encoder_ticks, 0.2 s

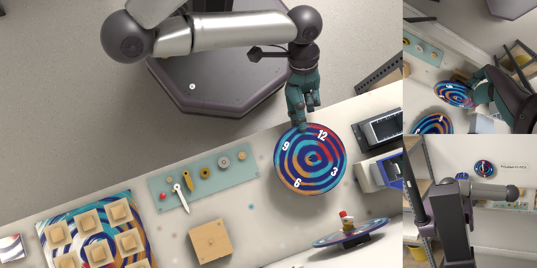R joints 85 108 49 133 4 -78 98, 414 -132 74, 88 -44 -17, -15 8 -98, 0, tips 15 41 123, 23 54 125, 6 54 124, -10 43 56, -22 42 51. Torso joints 859. Base. Camera 411 -420 1320, -10 8 -99, 61 79 1
3014,3275,2606,3566,2089,1161,3163,0,15,41,123,23,54,125,6,54,124,-10,43,56,-22,42,51,859,0,0,2048

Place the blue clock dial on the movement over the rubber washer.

3015,3283,2589,3552,2070,1171,3170,0,25,90,85,16,24,106,4,28,107,-10,42,56,-22,42,51,859,0,0,2048
